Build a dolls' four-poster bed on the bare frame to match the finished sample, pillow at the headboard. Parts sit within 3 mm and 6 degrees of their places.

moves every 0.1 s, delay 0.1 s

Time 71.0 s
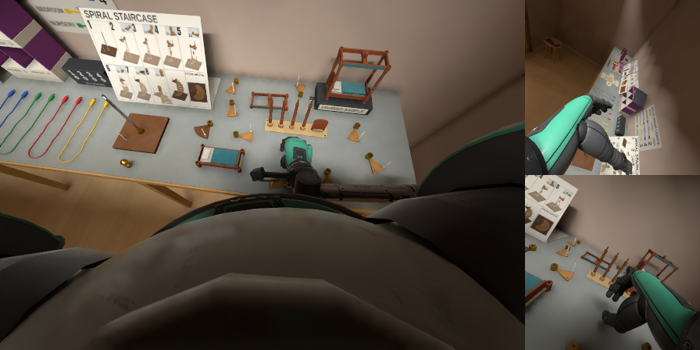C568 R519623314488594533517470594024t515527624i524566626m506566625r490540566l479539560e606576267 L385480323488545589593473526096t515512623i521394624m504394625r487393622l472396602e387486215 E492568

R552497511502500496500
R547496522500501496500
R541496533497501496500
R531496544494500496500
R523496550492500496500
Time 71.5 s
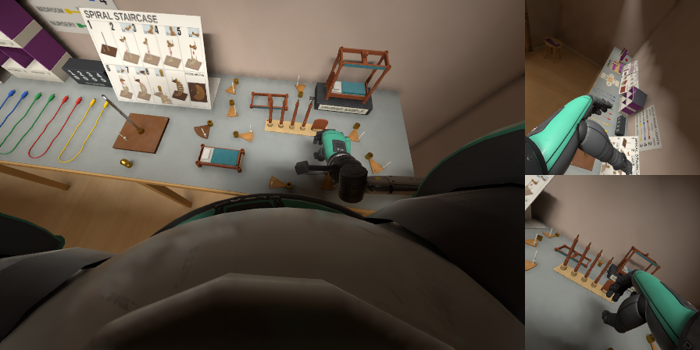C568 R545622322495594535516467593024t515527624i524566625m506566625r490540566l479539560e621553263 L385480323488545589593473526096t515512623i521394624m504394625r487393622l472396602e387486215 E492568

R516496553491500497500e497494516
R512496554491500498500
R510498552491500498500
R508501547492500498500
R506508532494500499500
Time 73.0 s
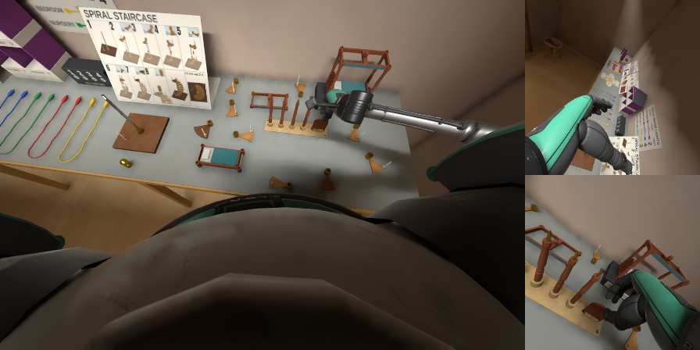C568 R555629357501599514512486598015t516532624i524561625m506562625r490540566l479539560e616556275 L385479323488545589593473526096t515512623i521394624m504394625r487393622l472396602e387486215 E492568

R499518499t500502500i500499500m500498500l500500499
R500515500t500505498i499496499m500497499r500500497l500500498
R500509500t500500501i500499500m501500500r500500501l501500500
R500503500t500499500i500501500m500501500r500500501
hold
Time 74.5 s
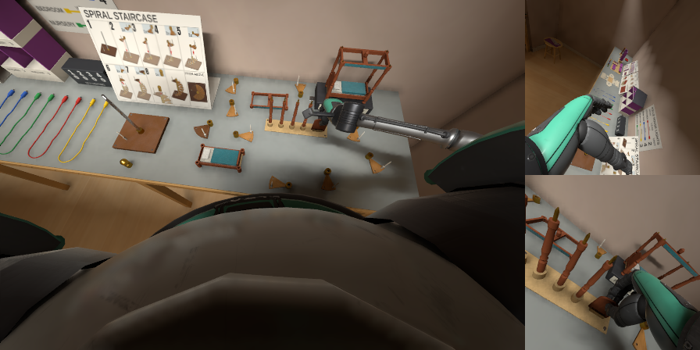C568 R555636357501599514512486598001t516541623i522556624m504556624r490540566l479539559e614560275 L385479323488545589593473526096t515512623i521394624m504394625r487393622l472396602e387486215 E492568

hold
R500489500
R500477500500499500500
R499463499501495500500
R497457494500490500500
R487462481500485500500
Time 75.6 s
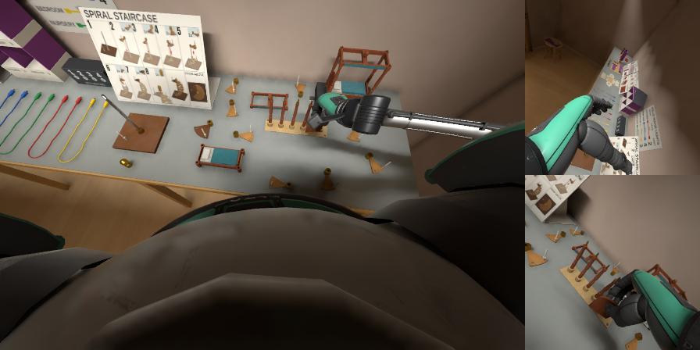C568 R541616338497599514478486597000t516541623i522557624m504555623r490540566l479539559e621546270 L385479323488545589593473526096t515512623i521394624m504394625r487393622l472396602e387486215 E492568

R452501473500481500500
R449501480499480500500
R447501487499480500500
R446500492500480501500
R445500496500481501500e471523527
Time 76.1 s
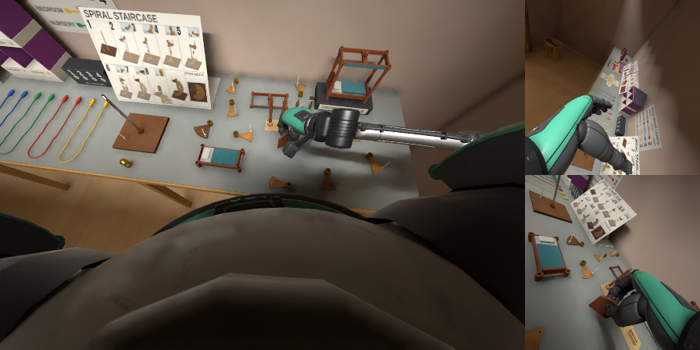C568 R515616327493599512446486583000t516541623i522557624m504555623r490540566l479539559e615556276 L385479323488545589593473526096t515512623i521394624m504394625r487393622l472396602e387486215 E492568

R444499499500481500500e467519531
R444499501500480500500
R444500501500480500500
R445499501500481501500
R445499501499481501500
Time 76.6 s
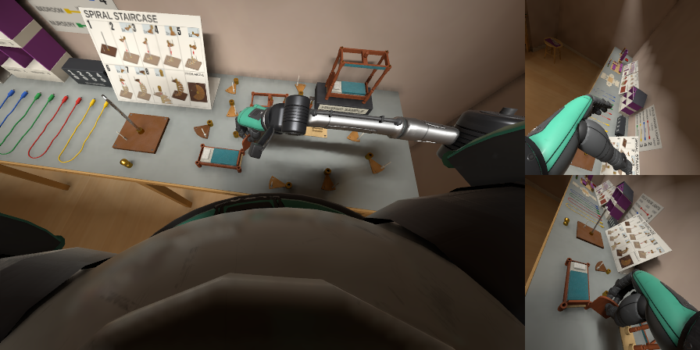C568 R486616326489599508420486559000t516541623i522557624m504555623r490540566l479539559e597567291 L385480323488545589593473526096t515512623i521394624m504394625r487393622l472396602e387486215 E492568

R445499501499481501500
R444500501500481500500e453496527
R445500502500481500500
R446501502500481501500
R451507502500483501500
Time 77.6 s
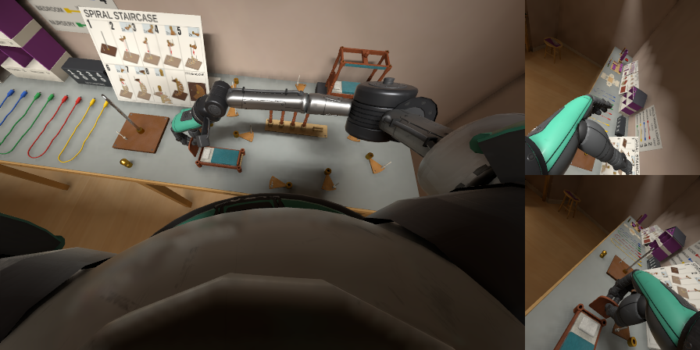C568 R442625326486599501401486510000t516541623i522557624m504555623r490540566l479539559e555567308 L385480323488545589593473526096t515512623i521394624m504394625r487393622l472396602e387486215 E492568

R501501500
hold
hold
hold
R502501500500498500500
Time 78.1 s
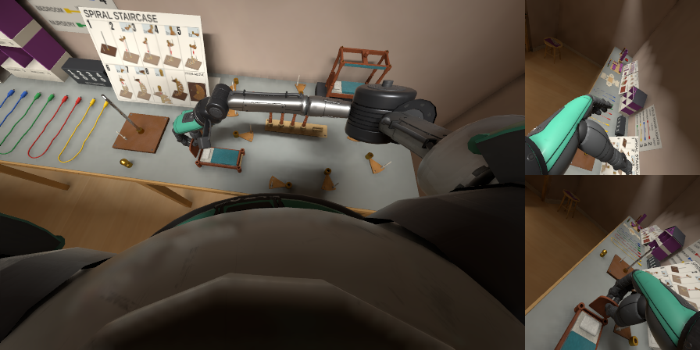C568 R442625326486599501402486511000t516541623i522557624m504555623r490540566l479539559e555567308 L385479323488545589593473526096t515512623i521394624m504394625r487393622l472396602e387486215 E492568

R503503499499496499500
R503505499499496499500
R502506498499497499500
hold
hold
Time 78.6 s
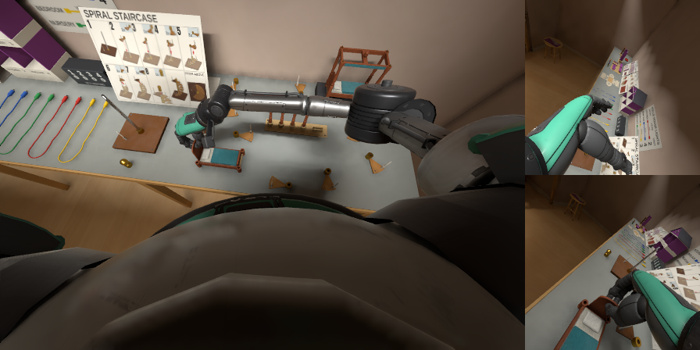C568 R443628326487599499401487506000t516541623i522557624m504555623r490540566l479539559e554567308 L385479323488545589593473526096t515512623i521394624m504394625r487393622l472396602e387486215 E492568

hold
R501501500499499500500
R501502500499498500500
R500503500
R500503500
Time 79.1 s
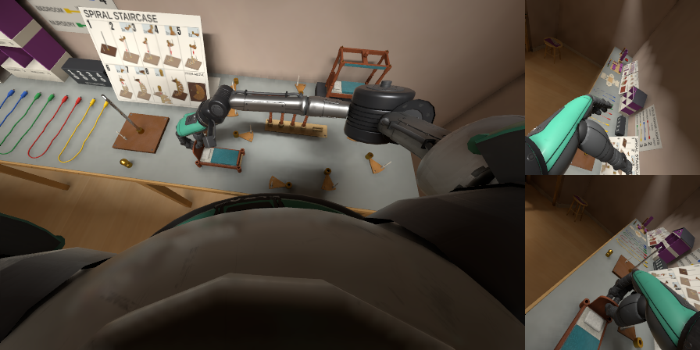C568 R444628326487599498401487504000t516541623i522557624m504555623r490540566l479539559e554568308 L385479323488545589593473526096t515512623i521394624m504394625r487393622l472396602e387486215 E492568

R500503500
R500503500
R500502500
hold
hold
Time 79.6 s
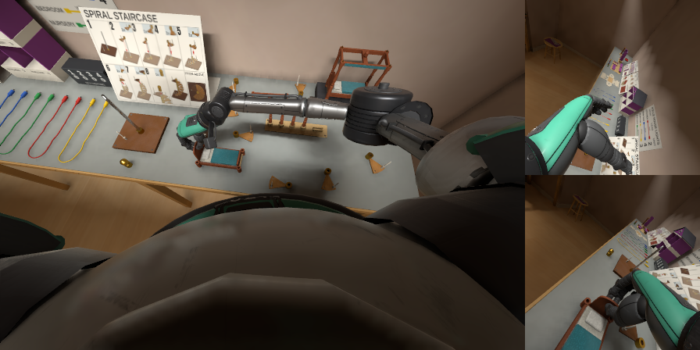C568 R443630326487599498401487504000t516541623i522557624m504555623r490540566l479539559e553568307 L385479323488545589593473526096t515512623i521394624m504394625r487393622l472396602e387486215 E492568

R500504500500500499500
R500508501
R500507500
hold
hold
hold
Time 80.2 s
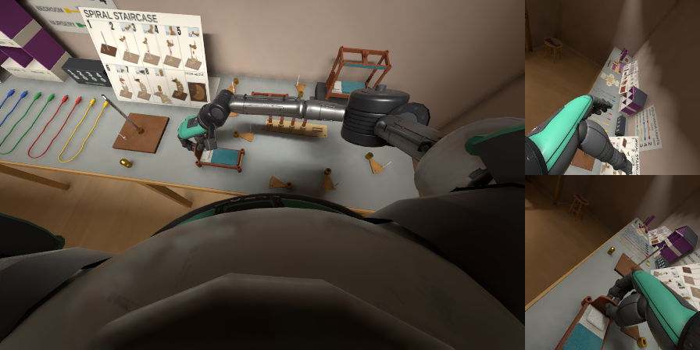C568 R443632326488599498401488504000t516541623i522557624m504555623r490540566l479539559e553569307 L385479323488545589593473526096t515512623i521394624m504394625r487393622l472396602e387486215 E492568

Rt500504499i500498500m500498500
Rt500499500i500499500m500499500
Ri500501500m500501500
Rt500498500i500502500m500502500
Rt500498500i500503500m500503500
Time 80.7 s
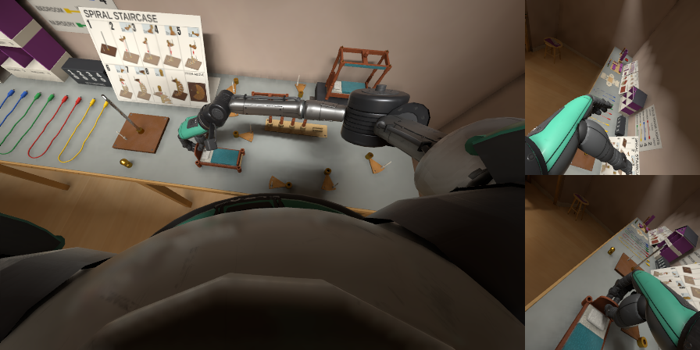C568 R443632326488599498401488504003t516539623i522558625m504556624r490540566l479539559e553569307 L385479323488545589593473526096t515512623i521394624m504394625r487393622l472396602e387486215 E492568

Rt500497500i500503500m500503500
Rt500492500i500506500m500506500
Rt500492501i501505500m501507501
Rt500493501i501504500
Rt500496501i501502501m502503501
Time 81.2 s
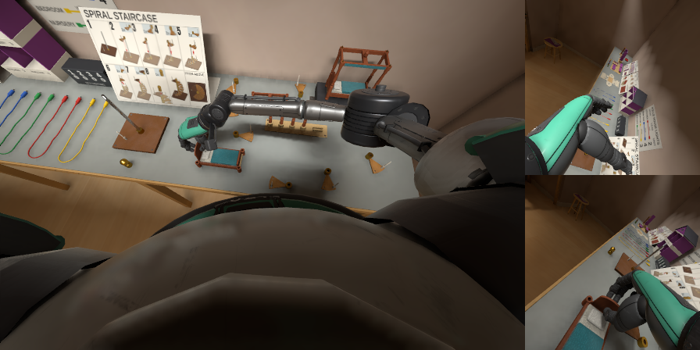C568 R443632326488599498401488504018t516531623i523564625m505564624r490540566l479539559e553569307 L385479323488545589593473526096t515512623i521394624m504394625r487393622l472396602e387486215 E492568

Rt500497501
hold
R500496500m500501500e500495503
R500490500
R500485501
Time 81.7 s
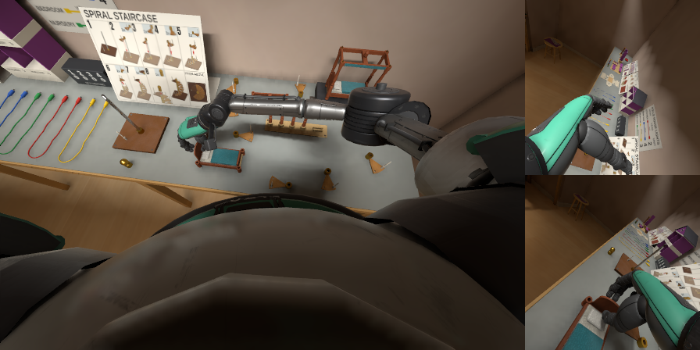C568 R443631326488599498401488504024t515527625i523566626m506566625r490540566l479539559e553568307 L385479323488545589593473526096t515512623i521394624m504394625r487393622l472396602e387486215 E492568

R500485500
R501488500
R501494500
hold
hold
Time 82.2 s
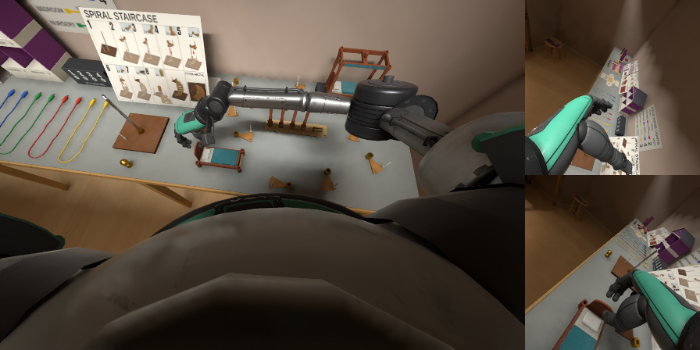C568 R444626326488599498401488504024t515527625i523566626m506566625r490540566l479539559e554566309 L385480323488545589593473526096t515512623i521394624m504394625r487393622l472396602e387486215 E492568

hold
R501489500501503501500t500499500i500502500m500502501
R504480500503507503500
R518478501505511504500m500501500
R534482502506514506500
R546486503507516507500
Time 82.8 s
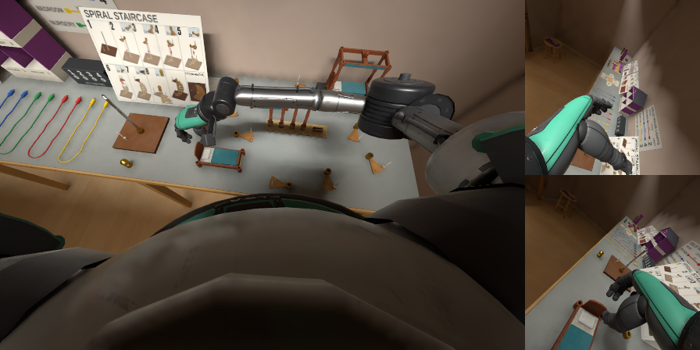C568 R449619327484599505402484515026t515526625i523568626m506568625r490540566l479539559e561565309 L385480323488545589593473526096t515512623i521394624m504394625r487393622l472396602e387486215 E492568

R552490503507517507500
R554492504507517507500
R554492506506517506500
R554492509505518505500
R554492512503519503500
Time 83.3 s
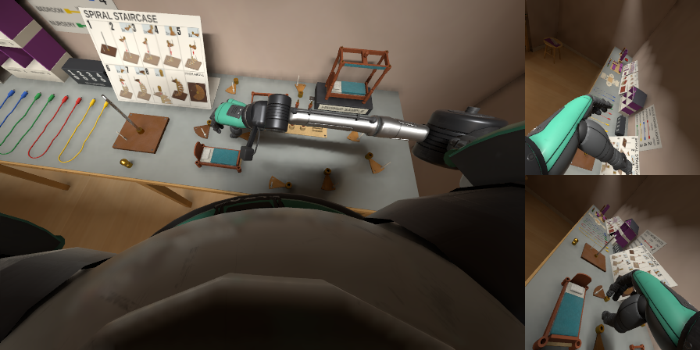C568 R475613330476594522414468541026t515526625i523568626m506568625r490540566l479539559e588570295 L385480323488545589593473526096t515512623i521394624m504394625r487393622l472396602e387486215 E492568

R553492516500519502500
R551491520498519500500e530483482
R549491523495519499500
R545491526493518498500
R541492527491517497500
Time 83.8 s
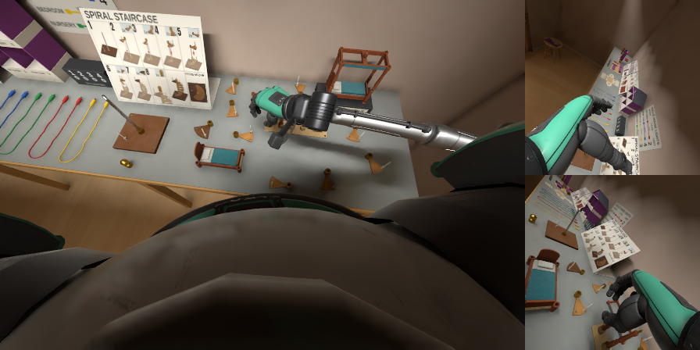C568 R502608340483595527434469568026t515526625i523568626m506568625r490540566l479539559e606565283 L385480323488545589593473526096t515512623i521394624m504394625r487393622l472396602e387486215 E492568

R538491528490517496500
R537491528489516496500
R536492528489516496500
R535493528489516496500
R532496526490514496500
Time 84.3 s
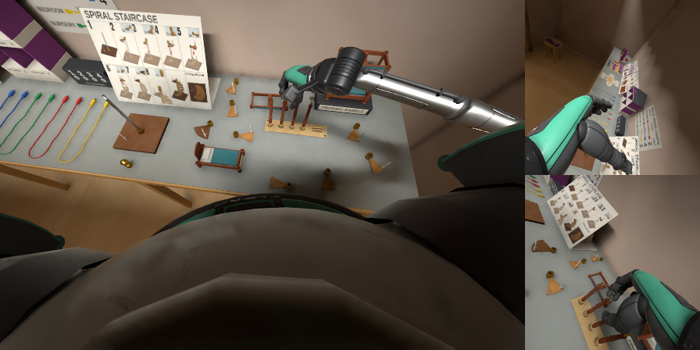C568 R522605354495599512456487589026t515526625i523568626m506568625r490540566l479539559e610557284 L385480323488545589593473526096t515512623i521394624m504394625r487393622l472396602e387486215 E492568

R523504519493510497500
R513512510496506498500
R505510504
hold
R500500500
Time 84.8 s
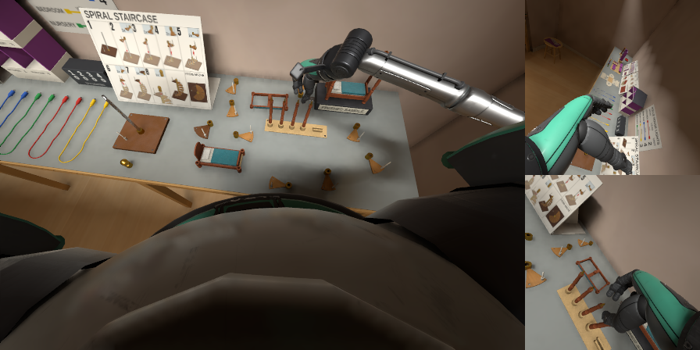C568 R531608360499600502467498594026t515526625i523568626m506568625r490540566l479539559e609557286 L385480323488545589593473526096t515512623i521394624m504394625r487393622l472396602e387486215 E492568

hold
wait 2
R499506500t500505500i500495500m500495500
R498513500
R498517500t500503500i500498500m500499500
R499518501t500507498i500496499m500498499r500500498l500500499e498503501
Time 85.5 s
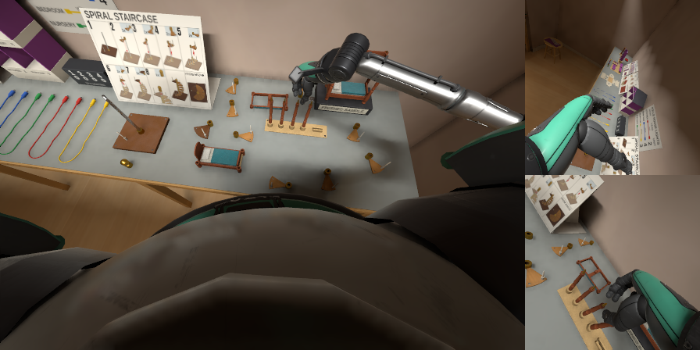C568 R530610360499600503467497594019t515530625i523564626m506564625r490540566l479539559e608558286 L385480323488545589593473526096t515512623i521394624m504394625r487393622l472396602e387486215 E492568

R500517501t500501500i500499500m500499500r500500499l500500501
R500514500t500499500r500500501
R499508499r500500501l500500501
hold
R501500500
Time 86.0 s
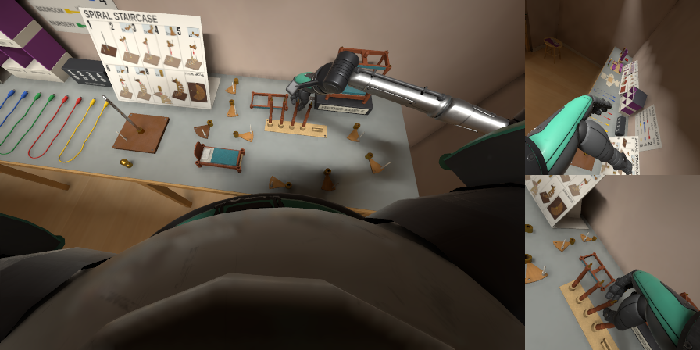C568 R530618360499600502467497594016t515531624i523563626m506563625r490540566l479539560e607560286 L385480323488545589593473526096t515512623i521394624m504394625r487393622l472396602e387486215 E492568

hold
Rt499501500i499499500m499498500
Rt500506499i499497499m499497499
Ri499497499m499497499
Rt501506499i499497499m499497499
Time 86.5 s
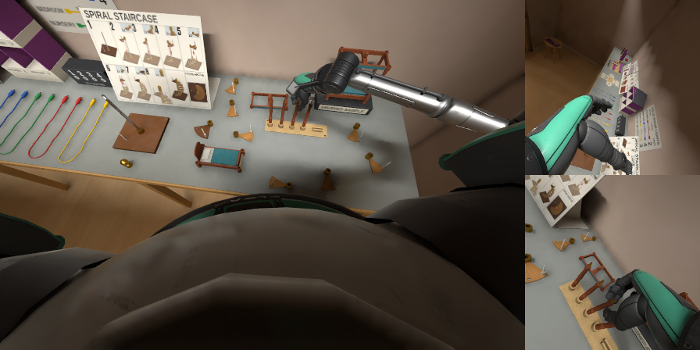C568 R530618361499600503467497594014t515532624i523561626m505561625r490540566l479539560e607560286 L385480323488545589593473526096t515512623i521394624m504394625r487393622l472396602e387486215 E492568

Rt501506499i499497499m499497499
Rt501505499i499497499m500497499
Rt501506498i500497499m500497499
Rt500506498i500497499
hold
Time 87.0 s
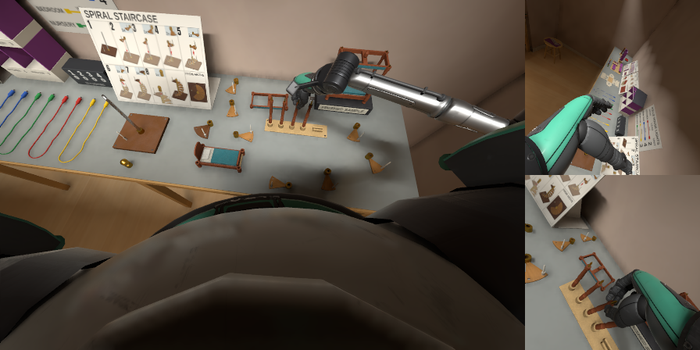C568 R530618361499600503467497594005t516538623i522559624m505558624r490540566l479539560e607560286 L385480323488545589593473526096t515512623i521394624m504394625r487393622l472396602e387486215 E492568

hold
R499490500
R499481498500499501500
R497480489500494500500
R493486477499488500500
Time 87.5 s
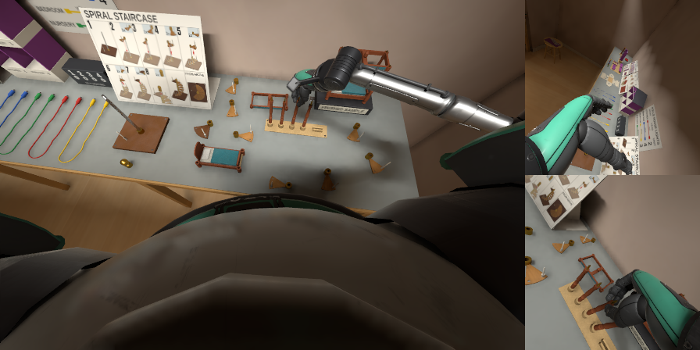C568 R530614360499600503467497594004t516539623i522558624m504558624r490540566l479539560e608558286 L385480323488545589593473526096t515512623i521394624m504394625r487393622l472396602e387486215 E492568

R489491470499484500500
R486495468500482500500
R481496472500481500500
R476495477500481500500
R471494481499481500500
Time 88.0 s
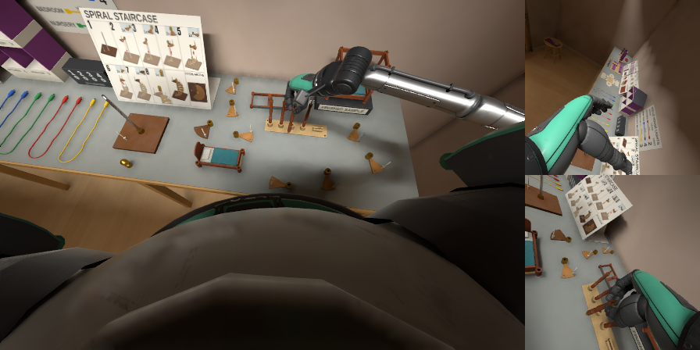C568 R523609347499600503442497581004t516539623i522558624m504558624r490540566l479539560e612554283 L385480323488545589593473526096t515512623i521394624m504394625r487393622l472396602e387486215 E492568

R468494483499481500500
R467494486500481500500
R466494487500481500500
R465494489500481500500
R464494490499481500500e477504521
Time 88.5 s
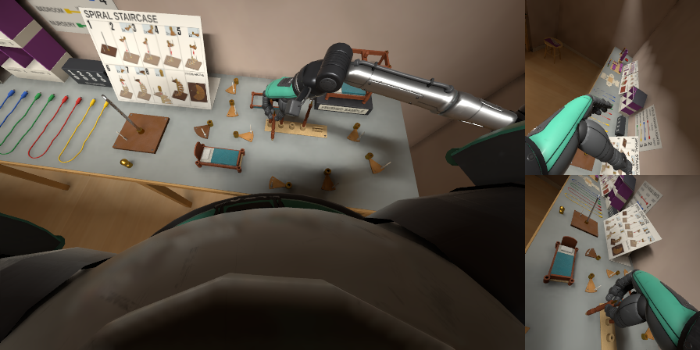C568 R507606338498600502418497557004t516539623i522558624m504558624r490540566l479539560e606558289 L385480323488545589593473526096t515512623i521394624m504394625r487393622l472396602e387486215 E492568

R463494490499481501500
R463494490500481501500
R464496490500482500500
R466499491500483500500
R476506493500488500500
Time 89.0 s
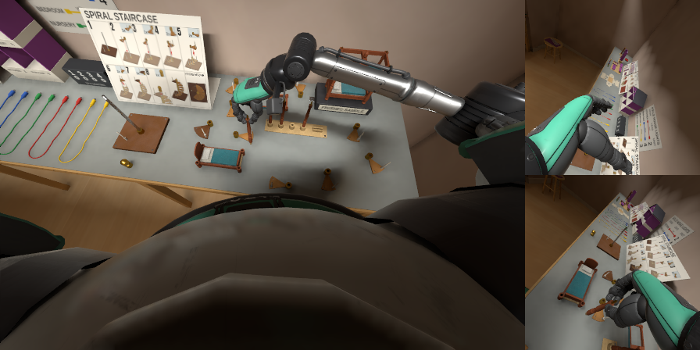C568 R488604332498600501403498525004t516539623i522558624m504558624r490540566l479539560e592561300 L385480323488545589593473526096t515512623i521394624m504394625r487393622l472396602e387486215 E492568

R487512496500493501500
R496509498
hold
hold
R500500500
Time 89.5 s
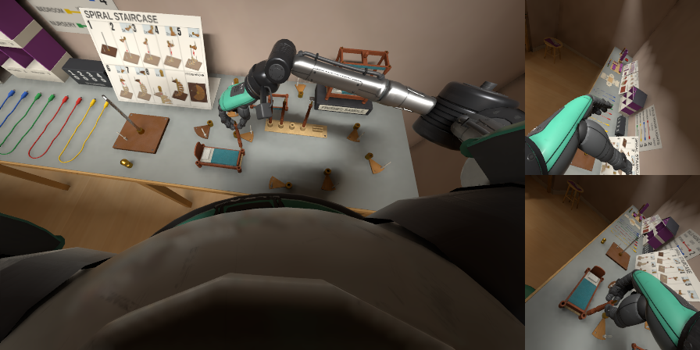C568 R481607330497600500401497513004t516539623i522558624m504558624r490540566l479539560e586563302 L385480323488545589593473526096t515512623i521394624m504394625r487393622l472396602e387486215 E492568

R500501500
R501504500
R502507500
R502509500
R501509500
